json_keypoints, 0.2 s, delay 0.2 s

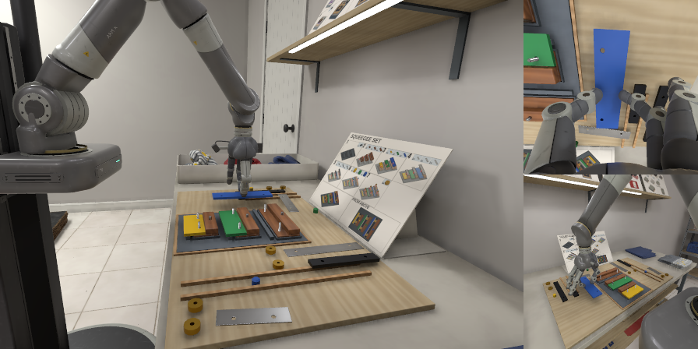R 540 142 75, 1 0 -100, -9 100 0, 27, tips 0 -26 176, 30 103 173, 0 24 178, -30 95 176. Base. Camera 449 -776 341, 16 96 -23, 99 -16 4
{"arm": {"points": [539.5, 141.4, 195.0, 542.4, 118.0, 75.0, 538.2, 165.1, 75.0], "thumb": [0.0, -26.3, 175.8], "index": [30.3, 103.3, 173.1], "middle": [0.0, 24.2, 178.3], "ring": [-30.3, 95.4, 176.0]}, "base": [0.0, 0.0, 0.000]}

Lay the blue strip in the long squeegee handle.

{"arm": {"points": [545.7, 123.3, 221.8, 539.4, 108.2, 101.9, 551.8, 138.0, 101.8], "thumb": [0.0, -19.0, 173.4], "index": [30.3, 101.7, 173.6], "middle": [0.0, 11.4, 173.3], "ring": [-30.3, 94.1, 176.6]}}
